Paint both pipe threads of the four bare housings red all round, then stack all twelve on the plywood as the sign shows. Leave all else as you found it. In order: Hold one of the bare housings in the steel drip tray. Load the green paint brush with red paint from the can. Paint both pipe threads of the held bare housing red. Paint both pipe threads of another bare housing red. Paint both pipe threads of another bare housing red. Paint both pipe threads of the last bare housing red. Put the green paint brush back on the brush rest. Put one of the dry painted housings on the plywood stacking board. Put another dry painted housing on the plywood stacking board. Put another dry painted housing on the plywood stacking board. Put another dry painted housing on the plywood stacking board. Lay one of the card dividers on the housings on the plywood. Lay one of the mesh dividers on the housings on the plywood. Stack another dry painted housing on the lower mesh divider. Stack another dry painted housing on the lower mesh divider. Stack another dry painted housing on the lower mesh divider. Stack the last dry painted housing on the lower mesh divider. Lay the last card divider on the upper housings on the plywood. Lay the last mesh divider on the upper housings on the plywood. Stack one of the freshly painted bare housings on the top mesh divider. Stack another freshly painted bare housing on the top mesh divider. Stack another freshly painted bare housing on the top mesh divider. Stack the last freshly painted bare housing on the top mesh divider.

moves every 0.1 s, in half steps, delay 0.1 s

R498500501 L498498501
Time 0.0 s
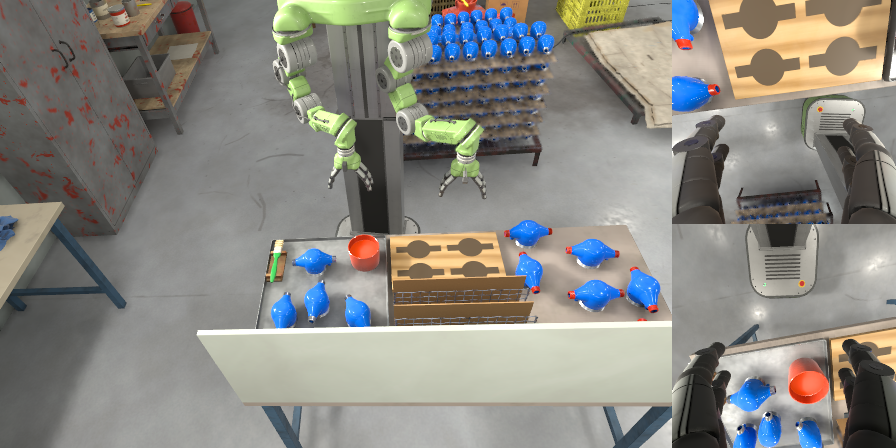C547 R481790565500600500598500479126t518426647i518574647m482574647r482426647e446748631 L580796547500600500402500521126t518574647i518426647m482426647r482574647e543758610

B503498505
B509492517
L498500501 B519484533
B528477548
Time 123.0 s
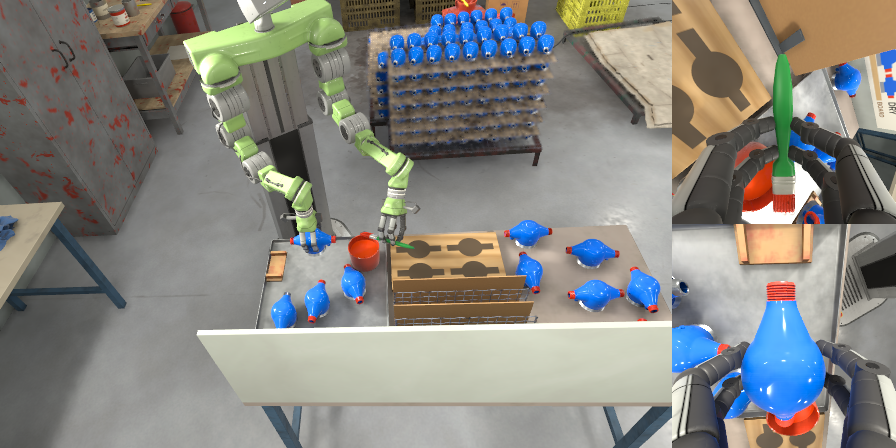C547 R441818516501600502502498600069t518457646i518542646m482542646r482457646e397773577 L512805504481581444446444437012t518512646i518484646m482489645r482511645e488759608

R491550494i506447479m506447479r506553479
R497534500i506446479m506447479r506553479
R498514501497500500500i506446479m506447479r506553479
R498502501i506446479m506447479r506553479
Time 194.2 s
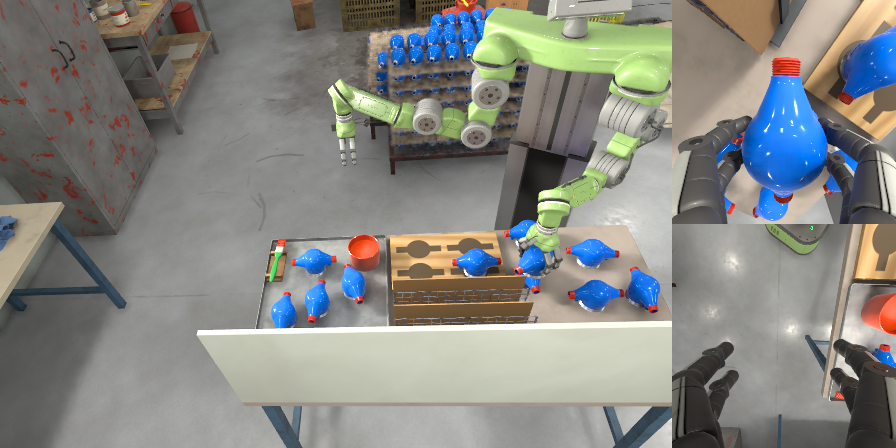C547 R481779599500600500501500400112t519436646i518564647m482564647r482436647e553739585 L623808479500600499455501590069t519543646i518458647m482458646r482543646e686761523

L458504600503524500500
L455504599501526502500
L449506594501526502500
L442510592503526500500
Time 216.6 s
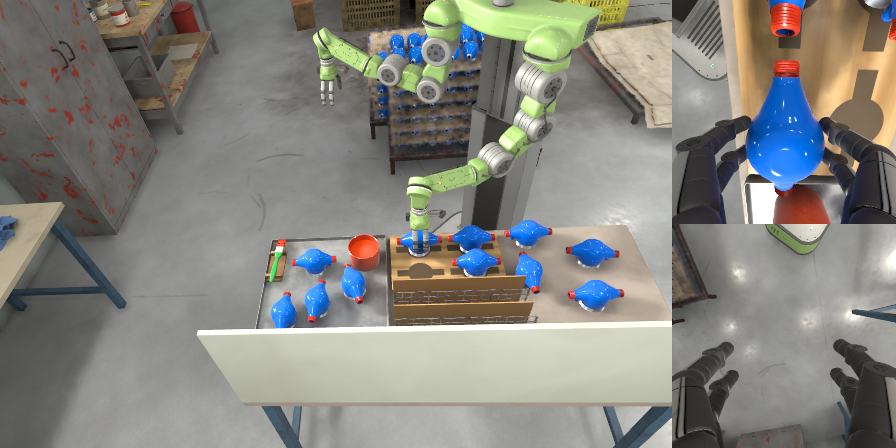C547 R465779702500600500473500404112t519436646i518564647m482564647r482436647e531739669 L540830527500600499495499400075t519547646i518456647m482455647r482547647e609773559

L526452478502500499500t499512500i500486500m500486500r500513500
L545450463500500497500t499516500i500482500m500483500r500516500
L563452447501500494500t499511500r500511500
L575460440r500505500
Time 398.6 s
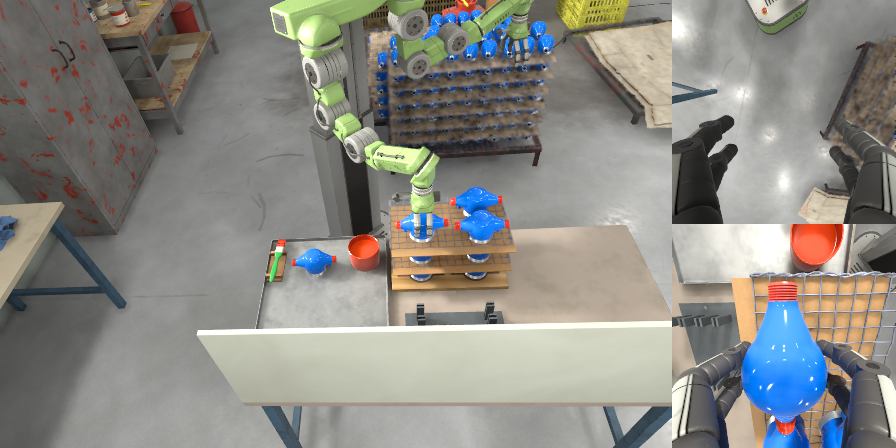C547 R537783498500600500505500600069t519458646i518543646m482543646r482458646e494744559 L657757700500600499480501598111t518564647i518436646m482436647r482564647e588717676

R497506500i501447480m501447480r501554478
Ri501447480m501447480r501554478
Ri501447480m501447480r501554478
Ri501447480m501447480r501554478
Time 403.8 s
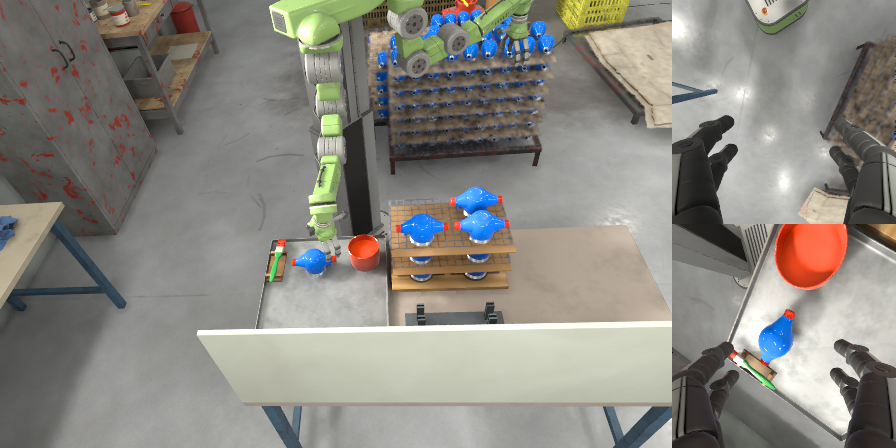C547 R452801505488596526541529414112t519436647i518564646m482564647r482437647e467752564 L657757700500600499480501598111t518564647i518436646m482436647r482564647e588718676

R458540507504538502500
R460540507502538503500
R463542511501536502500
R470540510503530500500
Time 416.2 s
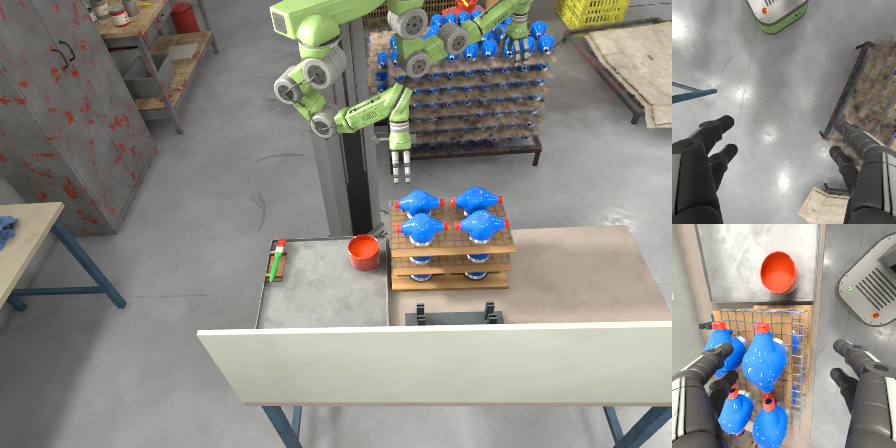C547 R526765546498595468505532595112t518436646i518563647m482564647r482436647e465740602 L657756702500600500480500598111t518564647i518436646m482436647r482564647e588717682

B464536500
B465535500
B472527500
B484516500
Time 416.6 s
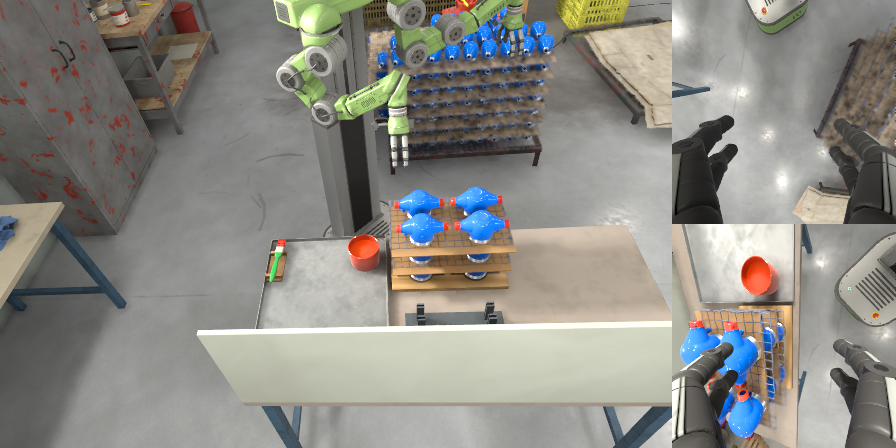C547 R527764573498594466505534594112t518436646i518563647m482564647r482436647e466740622 L659758729500600498479502598111t518564647i518436646m482436647r482564647e589717702

hold
hold
hold
hold
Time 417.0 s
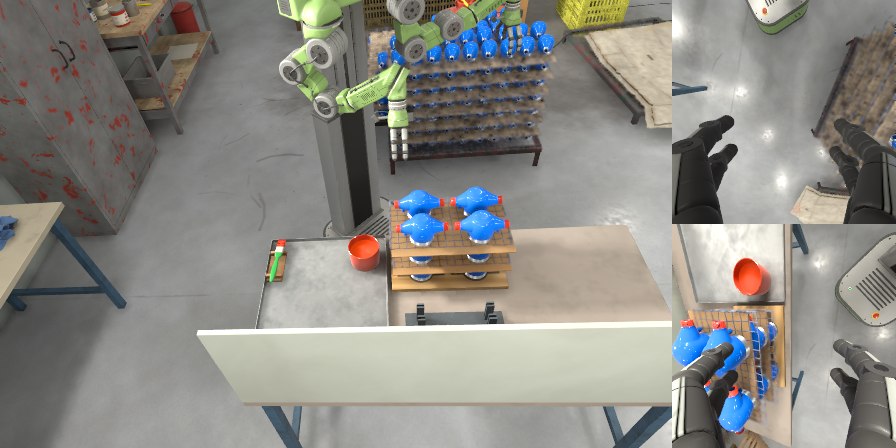C547 R527765571498594467505533594112t518436646i518563647m482564647r482436647e467740623 L658757727500600500480500598111t518564647i518436646m482436647r482564647e589717703

hold
hold
hold
hold
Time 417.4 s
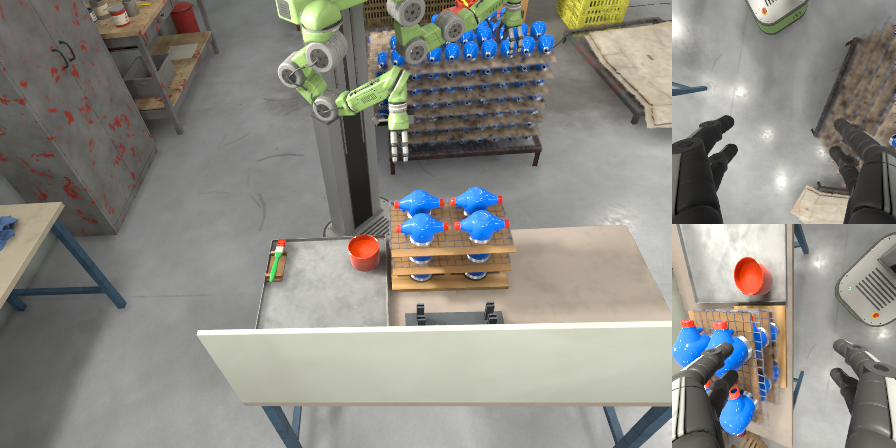C547 R527764572498594467505533594112t518436646i518563647m482564647r482436647e467740623 L659757729500600499479501598111t518564647i518436646m482436647r482564647e589717703

hold
hold
hold
hold
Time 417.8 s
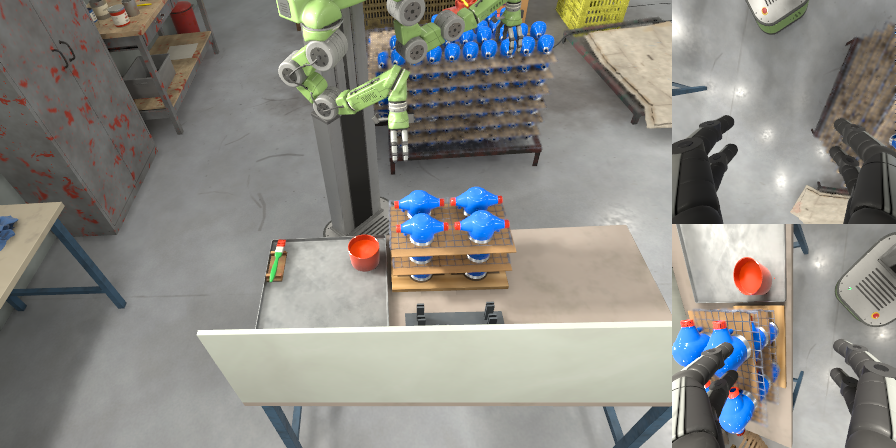C547 R527765571498594467505533594112t518436646i518563647m482564647r482436647e467740623 L659757727500600499480501598111t518564647i518436646m482436647r482564647e589717703

hold
hold
hold
hold
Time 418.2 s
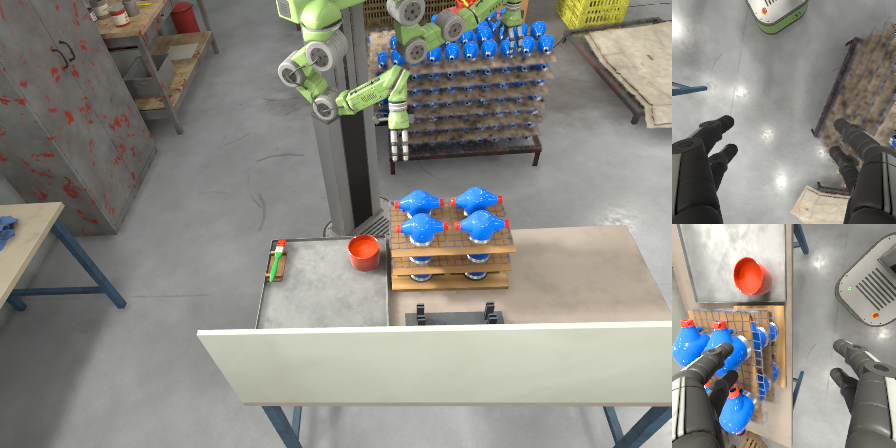C547 R527764572498594467505533594112t518436646i518563647m482564647r482436647e467740623 L659757728500600499480501598111t518564647i518436646m482436647r482564647e590717703

hold
hold
hold
hold
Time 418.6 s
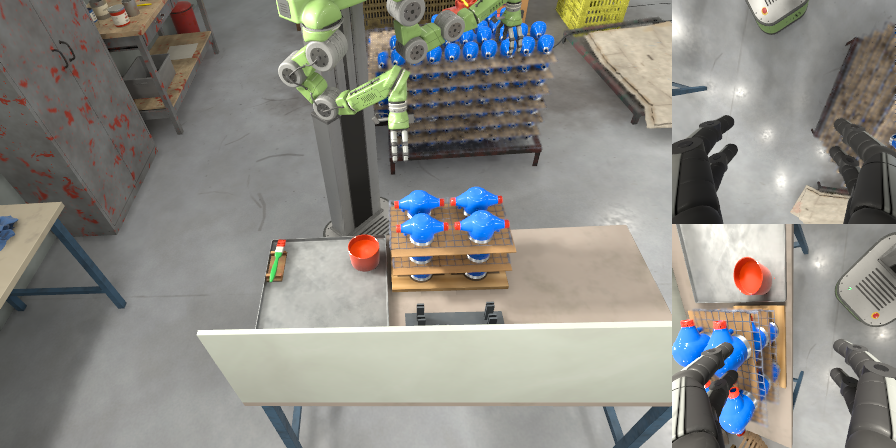C547 R527765572498594467505533594112t518436646i518563647m482564647r482436647e467740623 L659757728500600499480501598111t518564647i518436646m482436647r482564647e590717703

hold
hold
hold
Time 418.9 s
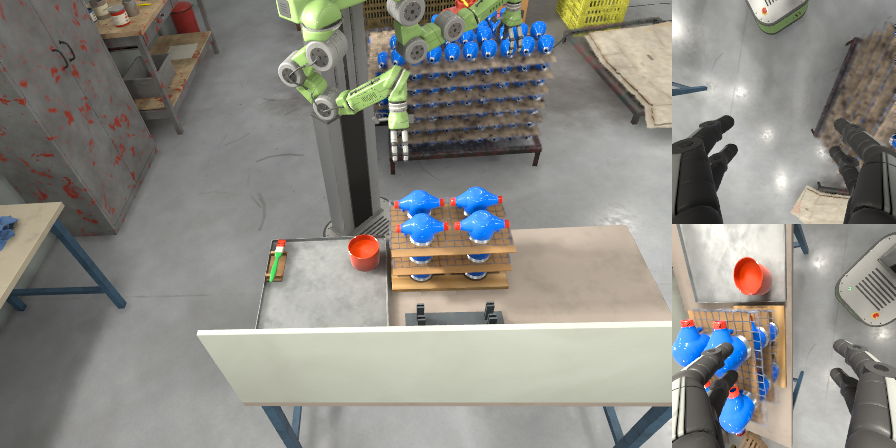C547 R527764572498594467505533594112t518436646i518563647m482564647r482436647e467740623 L659757728500600499480501598111t518564647i518436646m482436647r482564647e590717703

R497500500
done
